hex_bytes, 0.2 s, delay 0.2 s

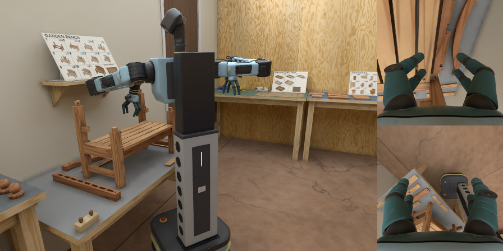R 296 238 1689, 0 100 0, 46 0 -89, 112, tips 19 -66 131, 19 66 131, -19 66 131, -19 -66 131. L -401 346 1577, -22 98 -2, -93 -20 31, 59, tips 19 38 131, 19 -37 131, -19 -37 131, -19 37 131. Base. Camera 648, -1 27 96, 100 3 0

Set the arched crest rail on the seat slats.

8008067FE8008008000008008008008008008008008008008008008008047FD7FD80080080078180080080080080080080080080080080080089D7CE819
